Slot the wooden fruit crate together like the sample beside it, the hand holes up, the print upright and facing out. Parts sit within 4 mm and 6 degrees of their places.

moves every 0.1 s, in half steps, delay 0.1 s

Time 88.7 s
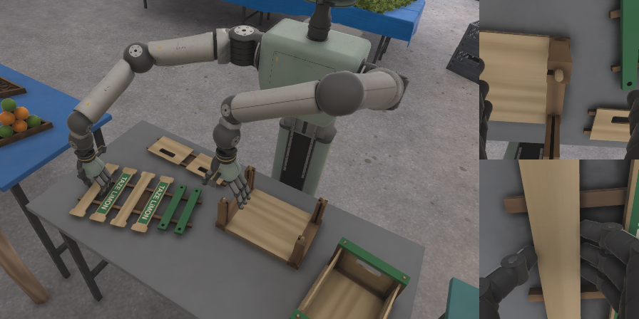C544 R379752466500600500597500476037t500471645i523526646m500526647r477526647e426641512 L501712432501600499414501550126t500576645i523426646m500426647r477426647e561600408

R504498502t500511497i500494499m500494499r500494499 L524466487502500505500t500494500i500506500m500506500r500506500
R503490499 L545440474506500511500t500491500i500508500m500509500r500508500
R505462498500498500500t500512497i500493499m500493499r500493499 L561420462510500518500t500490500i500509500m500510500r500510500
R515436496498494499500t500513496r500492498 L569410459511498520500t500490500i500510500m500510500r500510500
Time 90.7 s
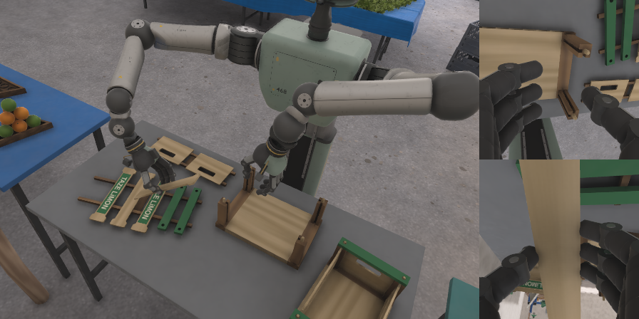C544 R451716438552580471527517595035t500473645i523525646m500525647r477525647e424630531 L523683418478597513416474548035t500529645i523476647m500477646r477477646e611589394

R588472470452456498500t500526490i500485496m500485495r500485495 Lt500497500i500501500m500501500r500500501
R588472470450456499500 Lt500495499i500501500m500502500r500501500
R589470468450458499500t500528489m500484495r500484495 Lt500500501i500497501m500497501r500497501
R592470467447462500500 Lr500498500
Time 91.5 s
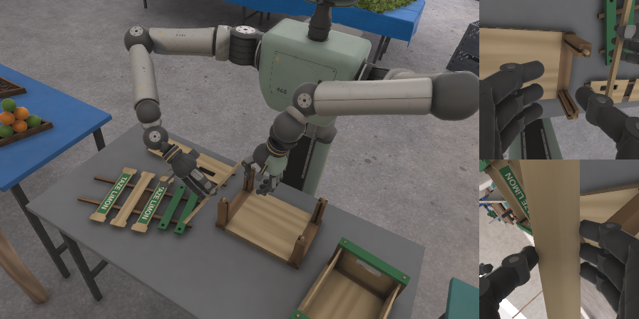C544 R492704423574553458474580555035t500473645i523525647m500525647r477525647e424634525 L523683418478597513416474548030t500525645i523477646m500477646r477477647e611589394

R588472470457480503500
R575478475468486503500
R559482481475490502500
R542486486482494501500
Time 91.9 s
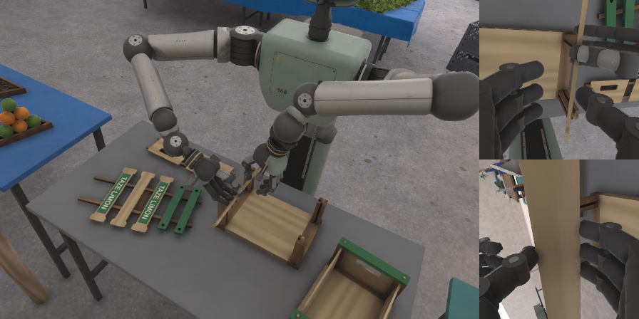C544 R510698416579542455466591525035t500473645i523525647m500525647r477525647e425637516 L523683417478597513416474548030t500525645i523477646m500477646r477477646e611589394

R523492493
hold
R502498501500500500500
hold
hold
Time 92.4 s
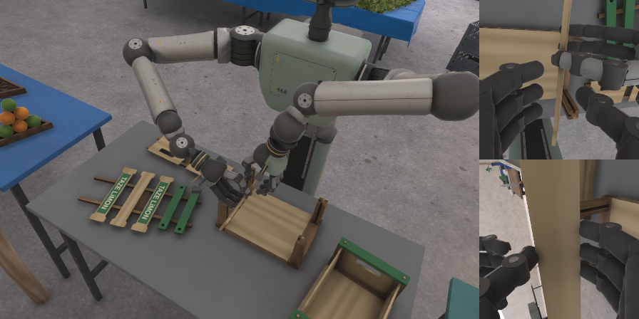C544 R513697415580539455466592520035t500473645i523525647m500525647r477525647e425638513 L523683418478597513416474548030t500525645i523477646m500477646r477477646e611589394

hold
R502500501
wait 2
L501504503
L494530504499500497500t500496500i500503500m500503500r500504500
L488556508t500495500i500505500m500505500r500505500
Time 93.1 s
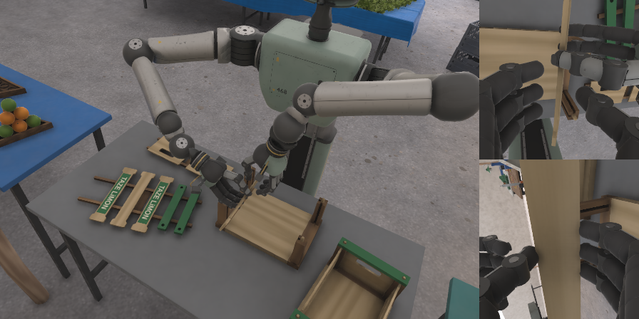C544 R513697414580539455466592520035t500473645i523525647m500525647r477525647e425638512 L523684418478597512416474548030t500525645i523477646m500477646r477477646e611589394

L482558510499500497500t500495500r500505500
L485546509t500495500i500505500m500505500r500505500
L495524506t500495500i500505500m500505500r500505500
L502506505t500495500i500505500m500505500r500505500
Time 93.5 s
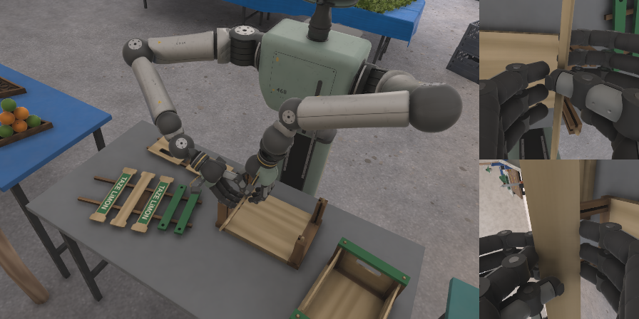C544 R513697414580539455466592520035t500473645i523525647m500525647r477525647e425638512 L520695419480597512415476548018t500519645i523483646m500483646r477484647e603595392

Lt500495500i500505500m500505500r500505500
Lt500495500i500505500m500505500r500505500
Lt500495500i500505500m500505500r500505500
Lt500495500i500505500m500505500r500505500
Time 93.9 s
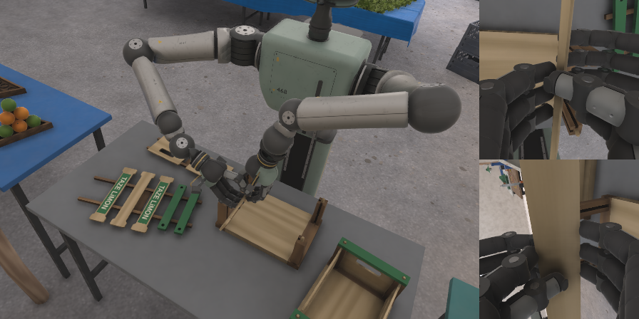C544 R513697415580539455466592520035t500473645i523525647m500525647r477525647e425638513 L520695420479597512415476548007t500514645i523489647m500489647r477489647e602595392

Lt500495500i500505500m500505500r500505500
Lt500499500i500501500m500501500r500501500
Lt500489494i500505497m500505497r500506497
Lt500479488i500510494m500510494r500511494
Lt500473484i500514493m500514493r500515493
Lr500514493
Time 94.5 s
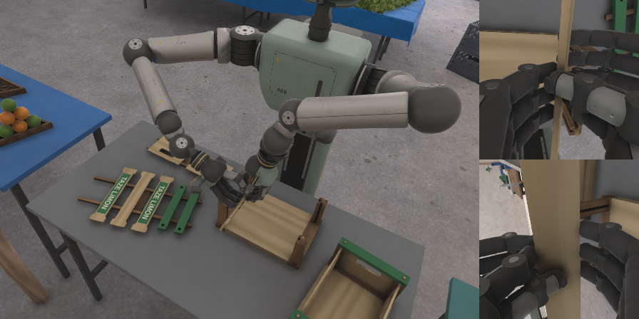C544 R513697414580539455466592520035t500472645i523525647m500525647r477525647e425638513 L520695420479597512415476548001t500510644i523492646m500492646r477492646e602595392

Li500514494
Lm500514494
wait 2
R502496501t500515496i500492498m500492498r500492498 L502494501
R502492501t500501500i500499500m500499500r500499500 L502490501
Rt500499500i500501500m500501500r500501500
hold
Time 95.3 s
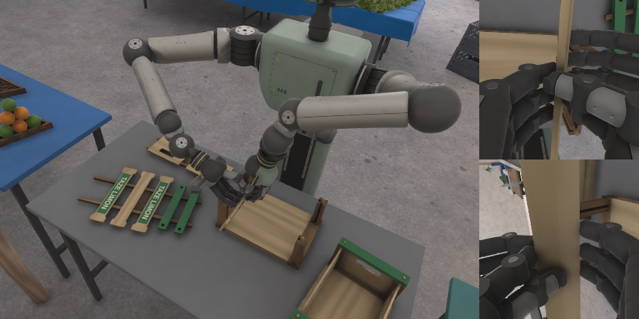C544 R513696414580539455466592520037t500471645i523526647m500525647r477525647e425638513 L520695419480597512415476548000t500510644i523492646m500492646r477492646e602595392

Rt500500499i500501500m500501500r500501500
Ri500501500m500501500r500501500
Rt500496500i500505500m500505500r500505500
R498496504t500491500i500509500m500509500r500509500
R475488517t500487500i500511500m500511500r500511500
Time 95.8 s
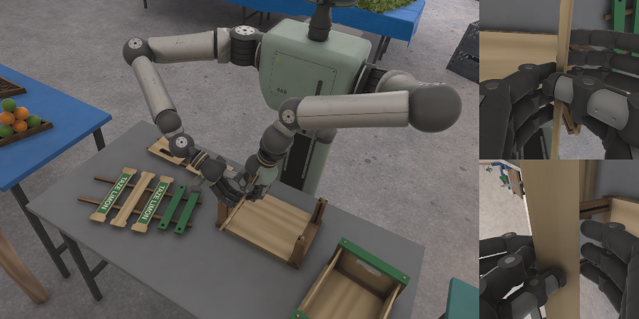C544 R513696414580539455466592520042t500469645i523528647m500528647r477528647e425638513 L520694419480597512415476548000t500510644i523492646m500492646r477492646e602595392

R448482527497500501500t500488500i500512500m500512500r500512500
R419490518488502503500t500489501i500511500m500512500r500512500
R403502502478504505500t500489501i500511500m500512500r500512500 L504500502500498500500
R404518483473506507500t500488500i500511500m500511500r500512500e500506524 L506508496502482495500
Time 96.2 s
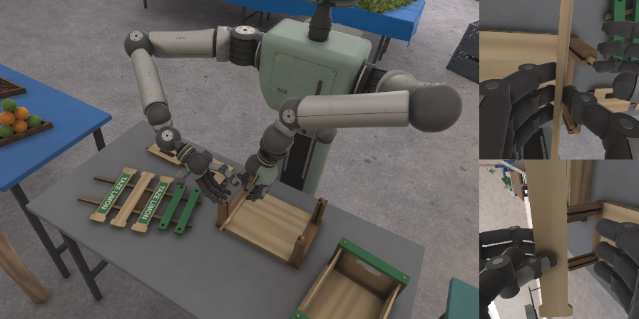C544 R499694418579538451465592514071t500455645i523543647m500543647r477543647e424636522 L520694420479597512415476548000t500510644i523492646m500492646r477492646e602595392

R417528471473506507500t500488499i500512499m500511499r500511499e501512498 L510518492508466488500
R431530469477506507500t500490499i500510499m500509499r500509499 L513520491508454486500
R440528473480504506500t500494500m500506500 L513516491509446484500e485512500
R454520479485504504500t500497500i500503500r500503500 L511512494510442483500e482510501
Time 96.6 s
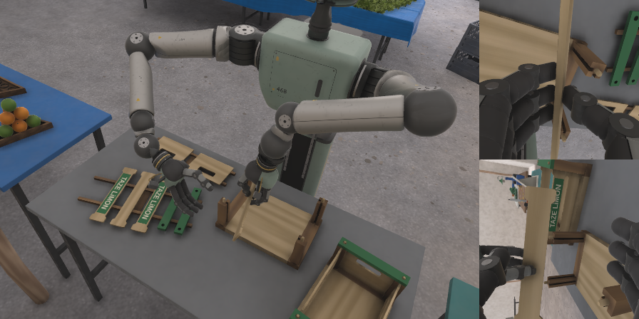C544 R481700412575532442460592498096t500442645i523556647m500556646r477556646e424638525 L521698418484598512404482522000t500510644i523492646m500492646r477492646e601597391

R467514485491504505500 L513510495508442482500
R482504492 L511510494506442483500
L512512492504444482500
R503498499500500500500 L512512492504442482500
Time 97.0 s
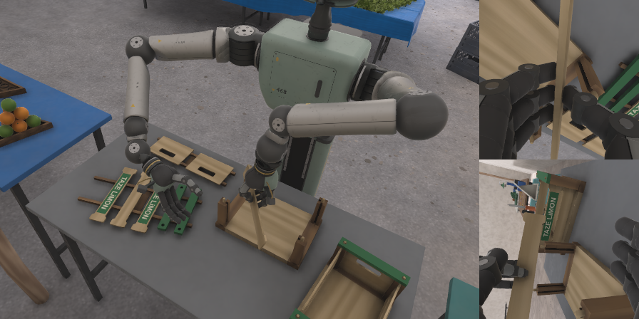C544 R474702409573530439458590494100t500441645i523558647m500558647r477558646e425641524 L523701416493599512403495477000t500510644i523492646m500492646r477492646e597599391

L511512494504442482500
R504500502 L510512493501442483500
L511514494499442482500e478512501
L511514494499446482500e479512502
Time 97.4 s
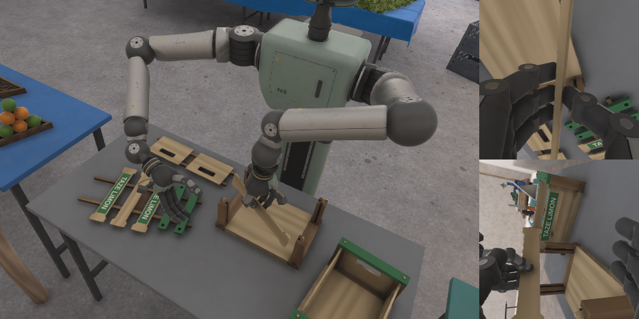C544 R474702409573530439458590494100t500441645i523558647m500558647r477558646e425641523 L525704414501599512422508438000t500510644i523492646m500492646r477492646e594603390

L511516494498450484500e483516499
L509522495499462488500e483518499
L505524498499476493500
L504514500499490497500
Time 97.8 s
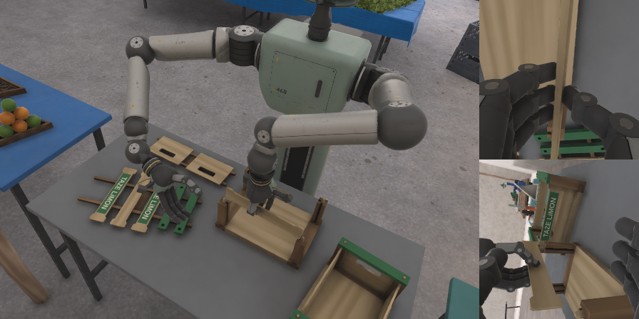C544 R474702409573530439458590494100t500441645i523558647m500558647r477558646e425641523 L527708413507599512448514416000t500510644i523492646m500492646r477492646e590606390

hold
R504496502
L502498501
hold
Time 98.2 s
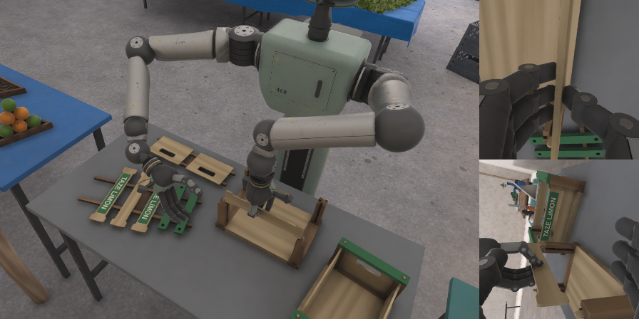C544 R474702409573530439458591494100t500441645i523558647m500558647r477558646e425641523 L527709413508599512450514415000t500510644i523492646m500492646r477492646e589607390

hold
L505502513498500499500
L506504525497502497500
L504510520
L503514508
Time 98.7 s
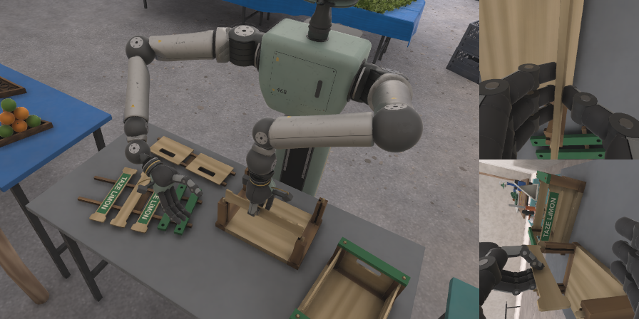C544 R474702409573530439458591494100t500441645i523558647m500558647r477558646e425641524 L528710415509599511449514415000t500510644i523492646m500492646r477492646e587607390

L504516502
L504514500
L504512500
L502512501
